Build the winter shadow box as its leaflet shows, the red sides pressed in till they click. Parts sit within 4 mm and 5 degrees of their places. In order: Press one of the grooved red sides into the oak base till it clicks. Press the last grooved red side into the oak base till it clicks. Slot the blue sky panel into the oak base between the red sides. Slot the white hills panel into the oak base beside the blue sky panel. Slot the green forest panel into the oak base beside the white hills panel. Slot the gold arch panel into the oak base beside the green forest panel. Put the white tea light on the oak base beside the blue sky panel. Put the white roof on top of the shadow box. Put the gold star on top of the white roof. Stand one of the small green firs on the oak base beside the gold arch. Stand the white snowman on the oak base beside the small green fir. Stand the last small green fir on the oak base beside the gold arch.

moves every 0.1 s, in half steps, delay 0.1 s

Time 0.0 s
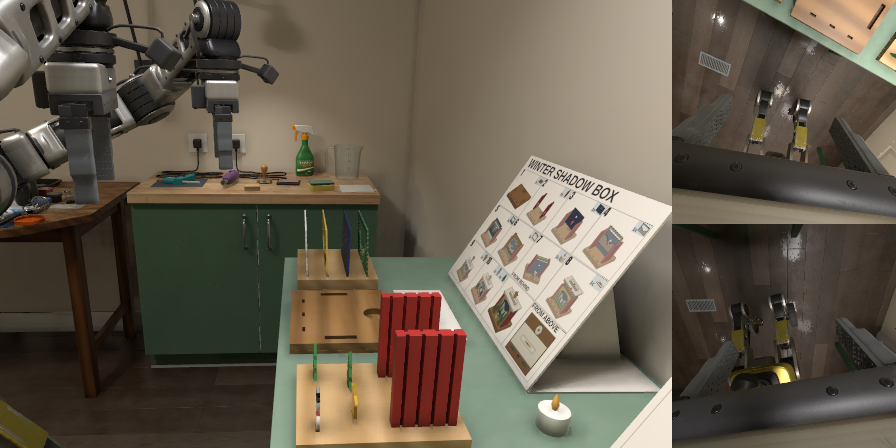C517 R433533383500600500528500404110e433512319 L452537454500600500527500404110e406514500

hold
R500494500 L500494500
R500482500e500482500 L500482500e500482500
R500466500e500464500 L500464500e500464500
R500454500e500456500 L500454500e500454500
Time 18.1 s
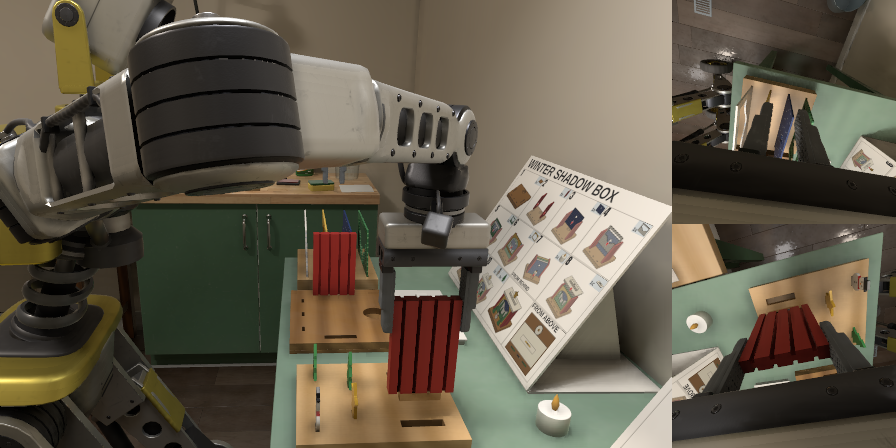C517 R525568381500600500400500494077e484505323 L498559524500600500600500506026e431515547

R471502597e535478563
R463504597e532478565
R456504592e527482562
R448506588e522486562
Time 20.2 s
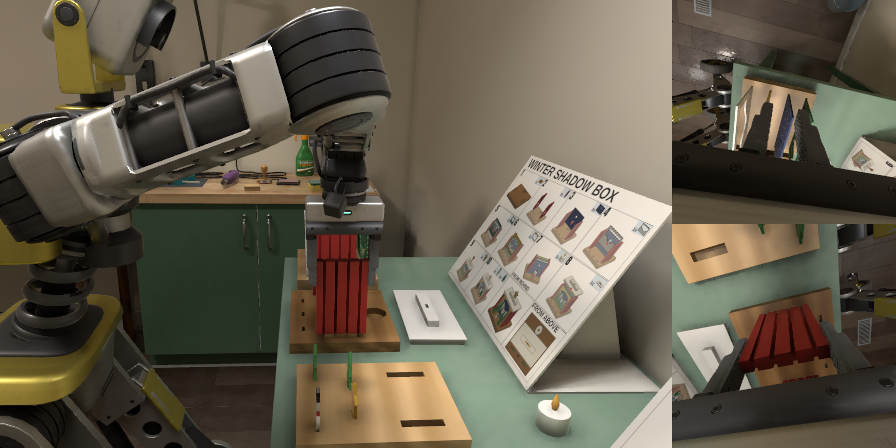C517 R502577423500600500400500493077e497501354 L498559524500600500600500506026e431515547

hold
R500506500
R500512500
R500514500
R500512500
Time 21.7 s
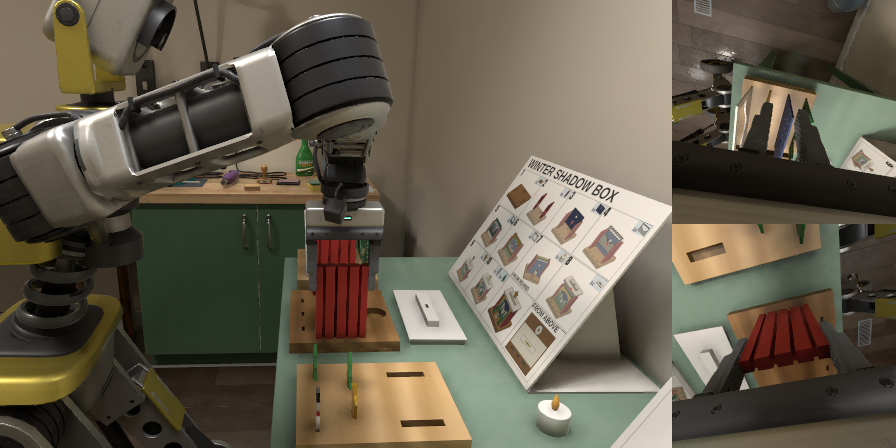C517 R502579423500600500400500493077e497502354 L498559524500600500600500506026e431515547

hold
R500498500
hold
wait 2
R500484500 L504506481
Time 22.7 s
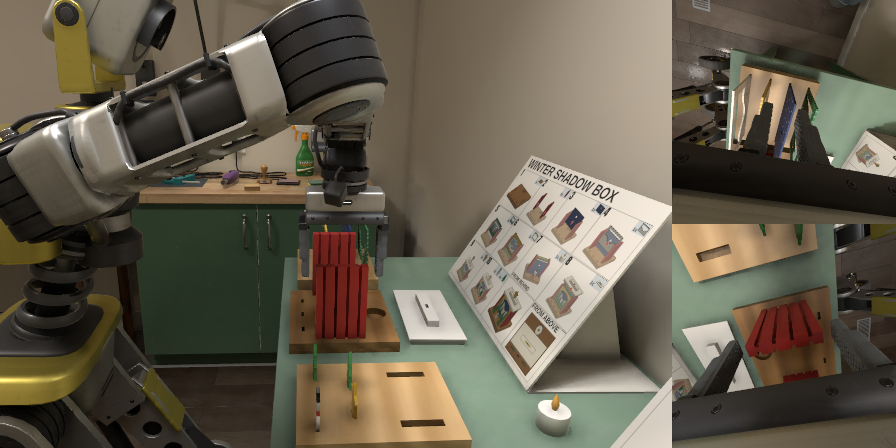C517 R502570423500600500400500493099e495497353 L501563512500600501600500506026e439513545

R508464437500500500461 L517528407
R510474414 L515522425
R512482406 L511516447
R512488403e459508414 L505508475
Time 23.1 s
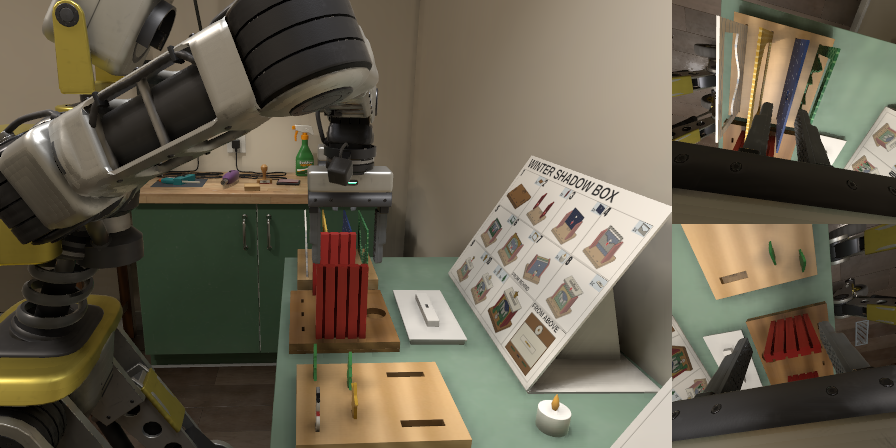C517 R504563408500600500400500493060e489497336 L505569494500600501600500506026e450511539

R511490401e453508418
R510488404 L500500500
R511490408
R509492427
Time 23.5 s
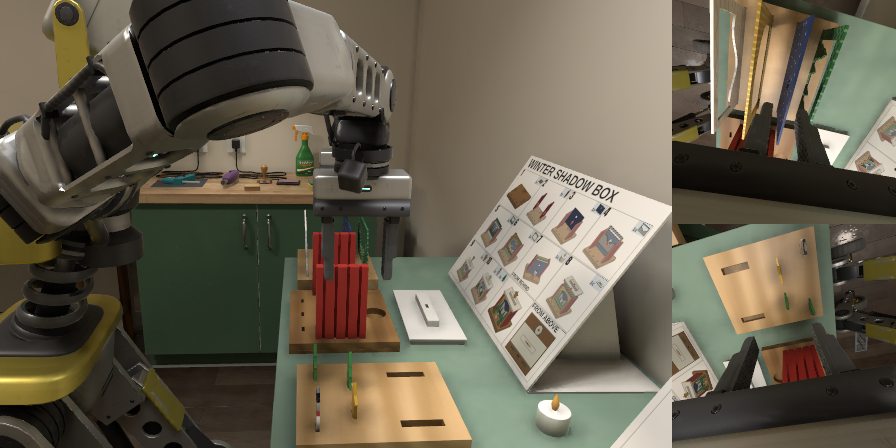C517 R507560387500600500400500493060e478501318 L505569492500600500600500506026e450511539

R506496451
R502498474
hold
hold
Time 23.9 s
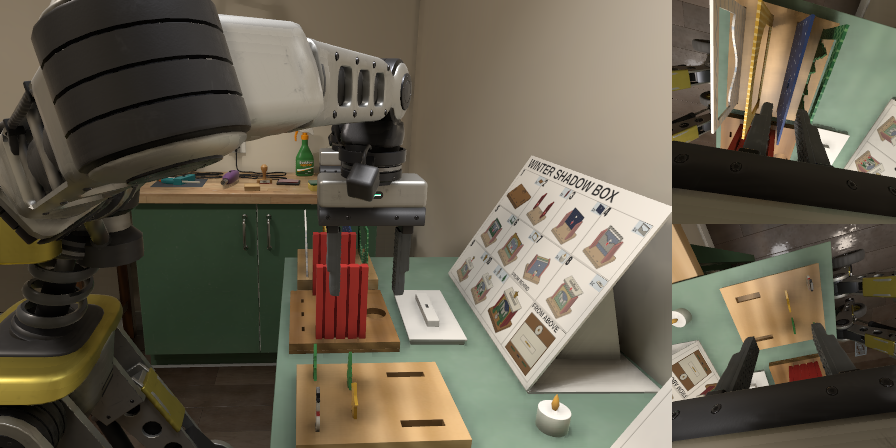C517 R508560377500600500400500493060e475504313 L505569492500600500600500506026e450511539

hold
L500516500
L501532502
L501538502
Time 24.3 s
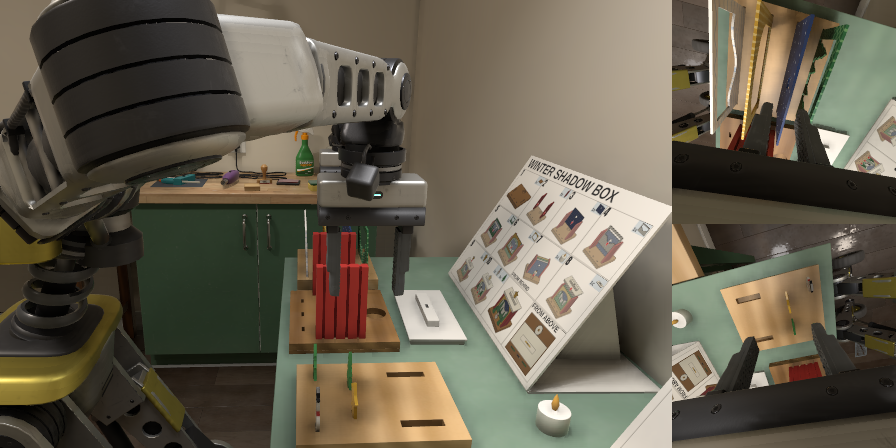C517 R508560377500600500400500493060e475503313 L505571492500600500600500506026e450512539

L500534500
L500520500
hold
hold
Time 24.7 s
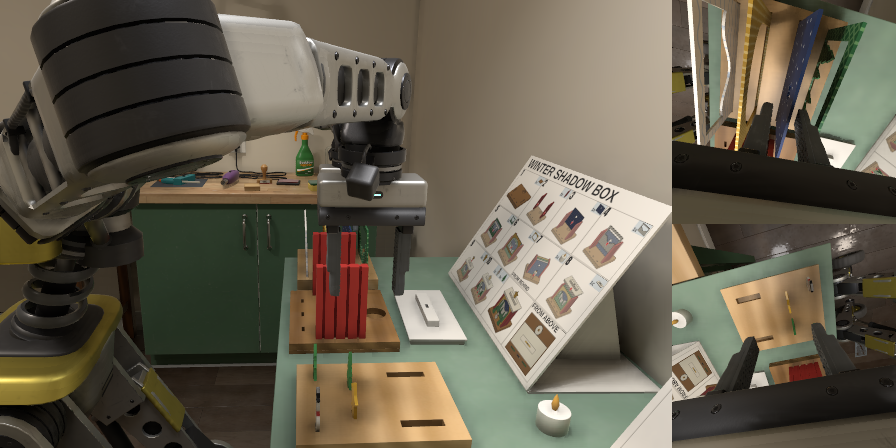C517 R508560377500600500400500493060e475503314 L505577492500600500600500506026e451514539

L500500500498500501474
hold
hold
hold
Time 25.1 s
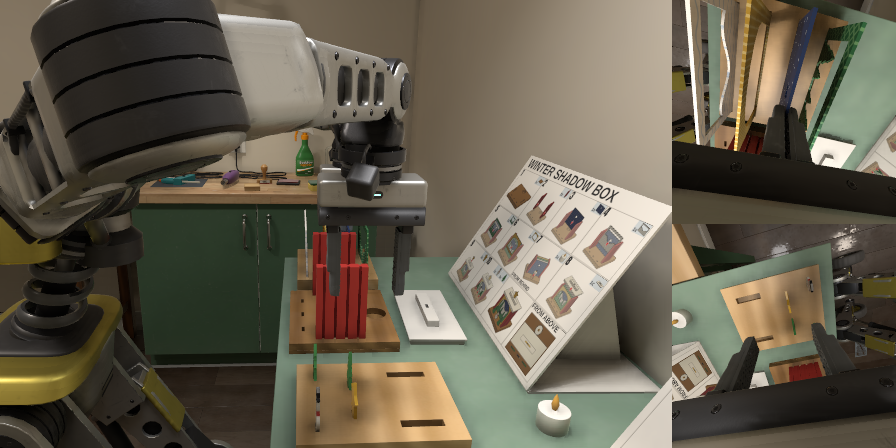C517 R508560377500600500400500493060e475503314 L505577492500600500600500506002e451514539

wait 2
L500480500
L500458500
L500438500
L499426498
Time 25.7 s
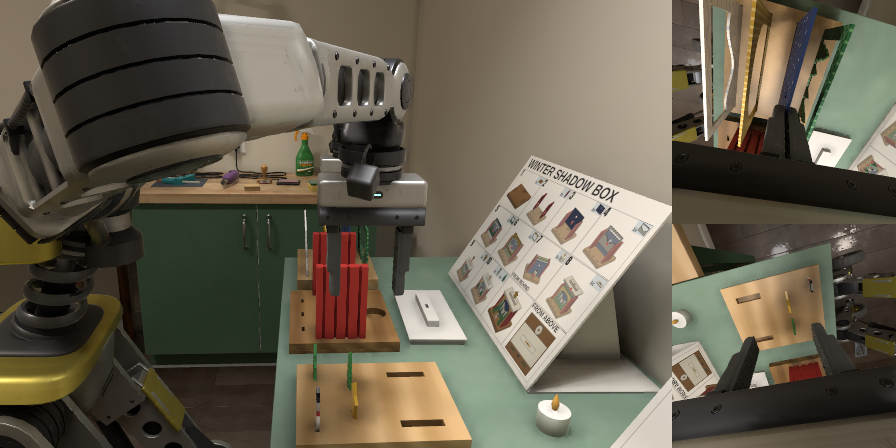C517 R508560377500600500400500493060e475503314 L505569493500600500600500507002e450512539

L499410496e496460491
L499402488
L500402471
L501412451
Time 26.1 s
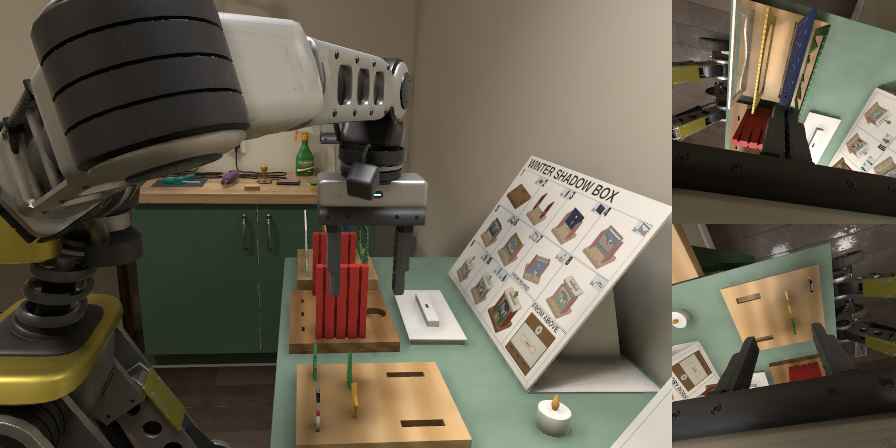C517 R508560377500600500400500493060e475503314 L505548489500600499600500506002e451503536

R502500499 L503432426
L504454408e539458443
L503474400e541464439
L503488397e543472435
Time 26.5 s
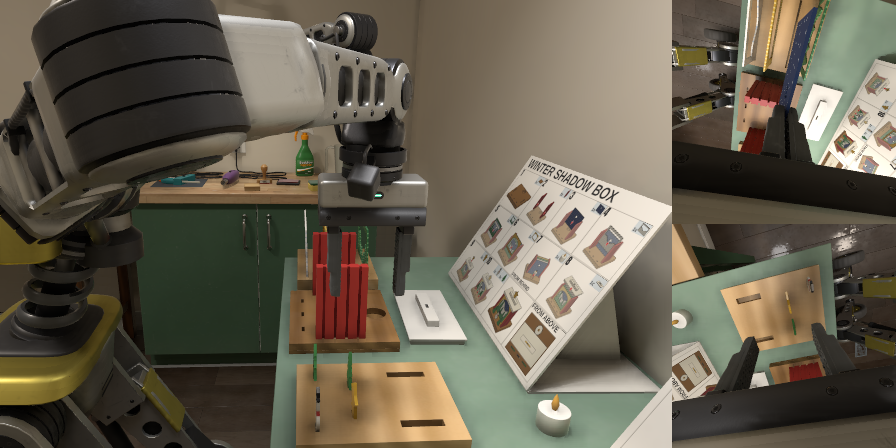C517 R508560377500600500400500493060e475504314 L506537471499600500600501506002e459494524

L504496394
L504500394
L505506396
L503512404499498498500
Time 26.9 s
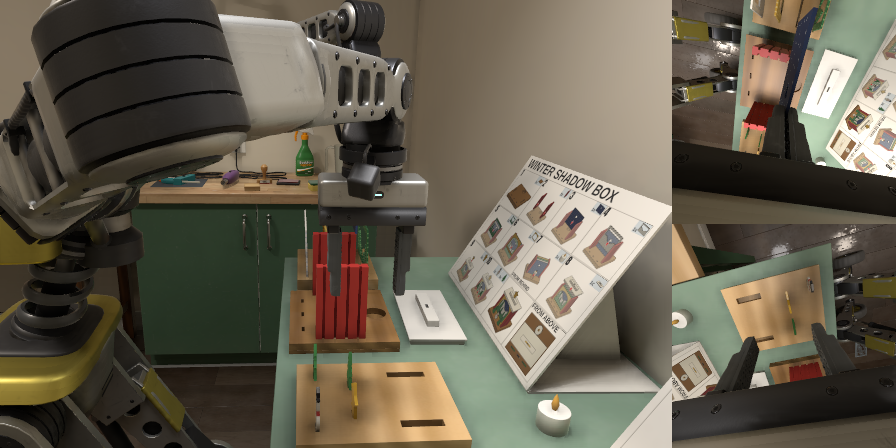C517 R508560377500600500400500493060e475504314 L507537447499600500600501506002e469490508

L502524438
L501532473
L501524494
L500510500
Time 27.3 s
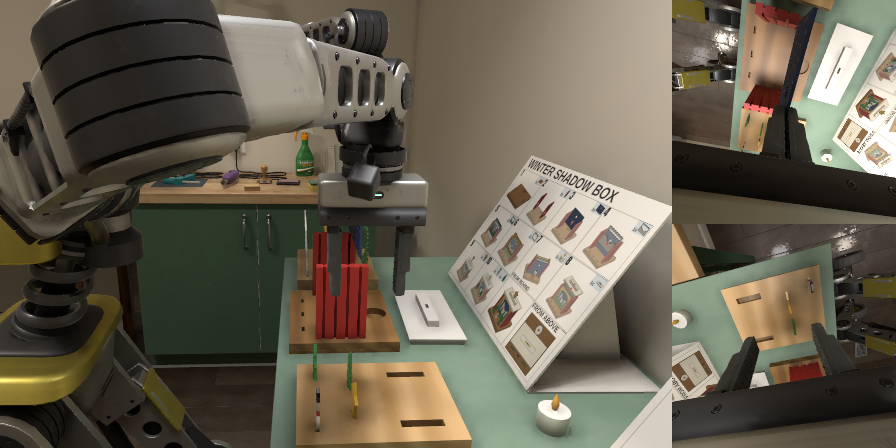C517 R508560377500600500400500493060e475504314 L508542439500600500600500507002e473492502

L500502500
hold
hold
L498506501500502500500
L498510501e498498501
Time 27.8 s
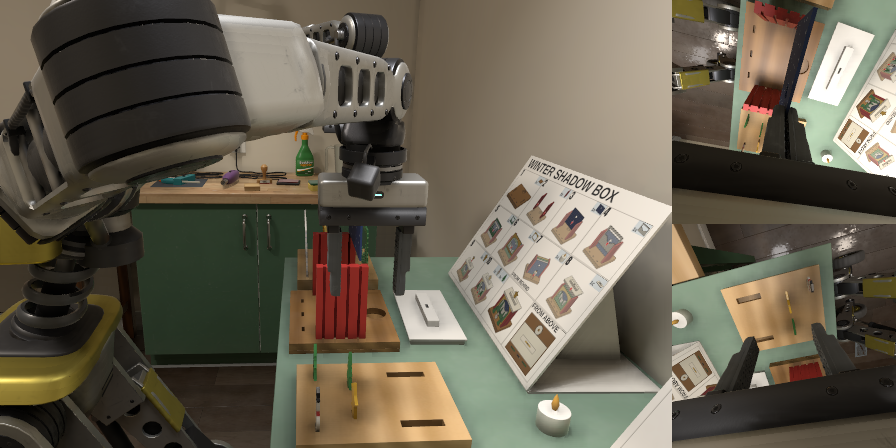C517 R508560377500600500400500493060e475504314 L508543439500600500600500507002e473492502

L500510500
L500508500
hold
L500504500
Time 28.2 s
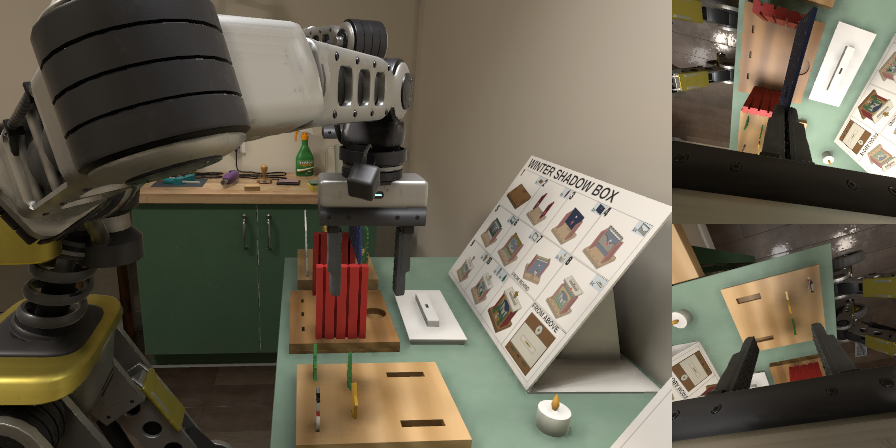C517 R508560377500600500400500493060e475504314 L508545439500600500600500507002e473492502

hold
hold
L500518500
L500542500
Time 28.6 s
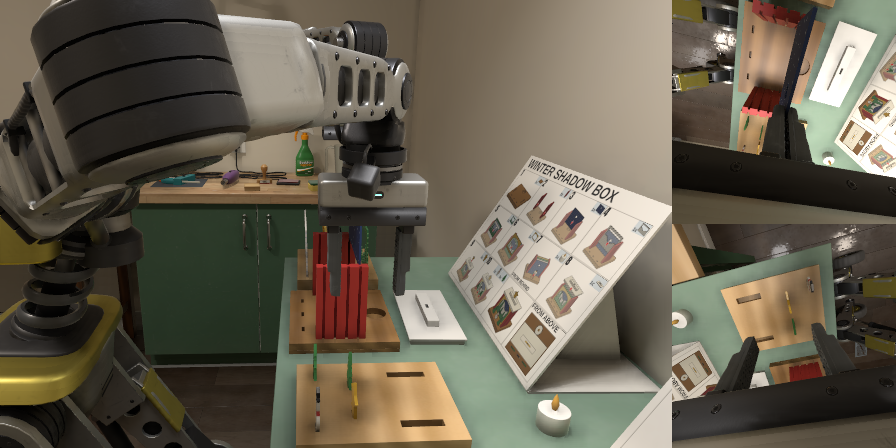C517 R508560377500600500400500493060e475504314 L508547439500600500600500507002e473493502

L500560500
L500570500
L500574500
L500574500
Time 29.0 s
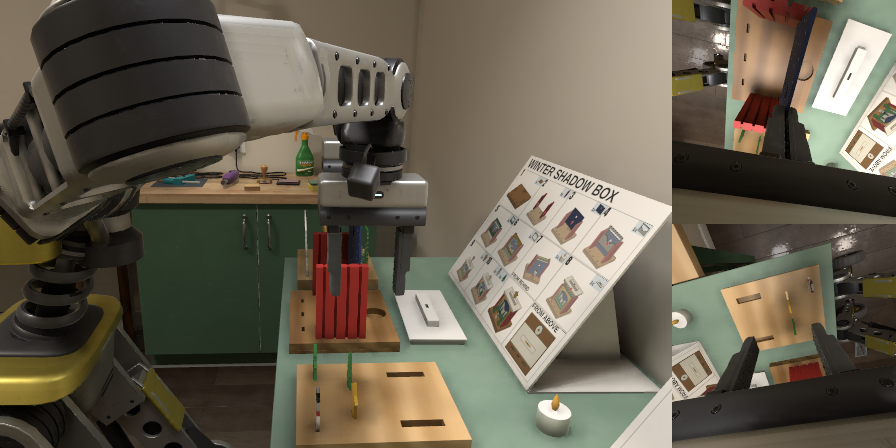C517 R508560377500600500400500493060e475504314 L508562439500600500600500507002e476499503

L500562500e511522498
L500548500
L500534500
L500524500
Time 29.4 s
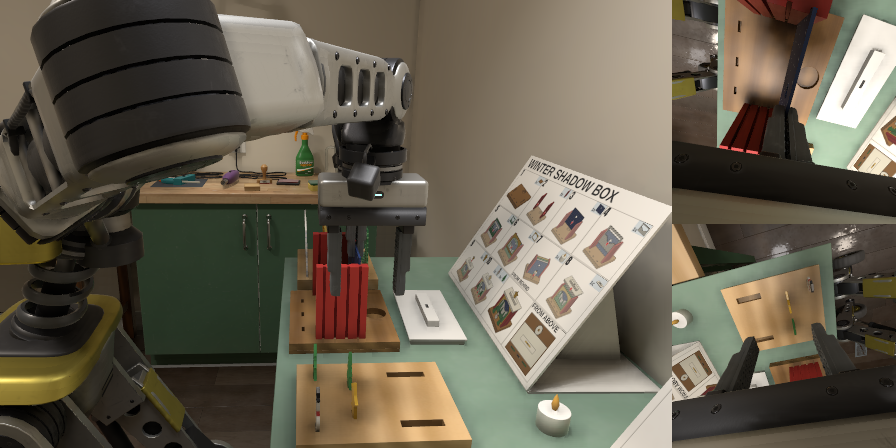C517 R508560377500600500400500493060e475504314 L508573439500600500600500507002e478503503

L500512500
hold
hold
L500502500500500500515
L500502500500500500507
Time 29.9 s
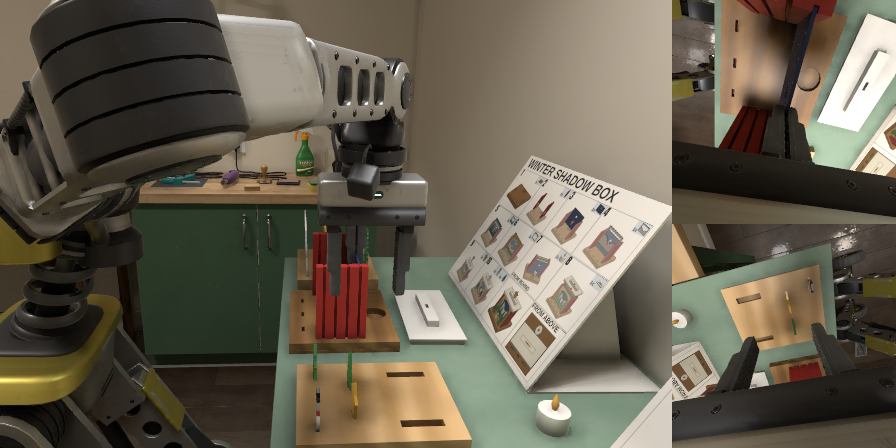C517 R508560377500600500400500493060e475504314 L508574439500600500600500507002e478504503

hold
hold
hold
hold
L500480500
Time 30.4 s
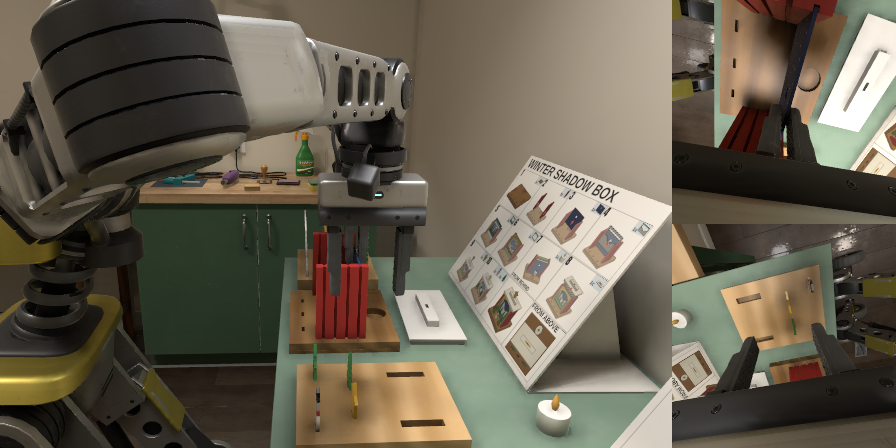C517 R508560377500600500400500493060e475504314 L508575439500600500600500507008e478504503

L498460504
L492446517
L484446537
L472466567
